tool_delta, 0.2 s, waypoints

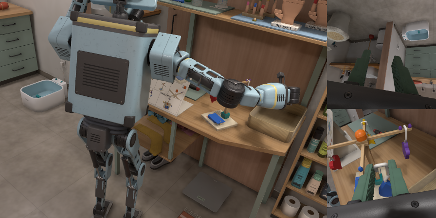R 535 640 1276, -41 37 83, 89 -1 45, 23. L -160 555 1755, -20 74 64, -95 0 -30, 36. Base. Camera 900, 4 53 85, 100 -8 0

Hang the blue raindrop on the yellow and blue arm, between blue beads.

R502496504501500499492 L500500500 B500500500
